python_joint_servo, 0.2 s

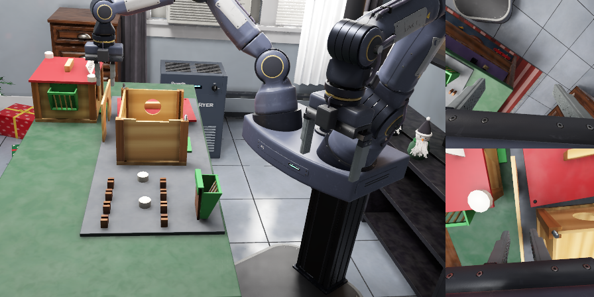R joints 41 34 23 67 -32 75 -76, 496 -495 171, 0 0 -100, -87 50 0, 32. L joints 5 9 -4 92 -20 77 -4, 419 342 274, 0 0 -100, 0 100 0, 110. Torso joints 527. Base. Camera 1052 793 660, -57 -69 -45, -80 60 8
right.servo_j([0.712, 0.599, 0.394, 1.169, -0.556, 1.304, -1.324])
right.gripper.move(0.032)
left.servo_j([0.084, 0.163, -0.066, 1.601, -0.345, 1.339, -0.075])
left.gripper.move(0.110)
torso.move(0.527)
base.move(0.000, 0.000, 0.000)

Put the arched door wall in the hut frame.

right.servo_j([0.720, 0.614, 0.387, 1.194, -0.562, 1.265, -1.318])
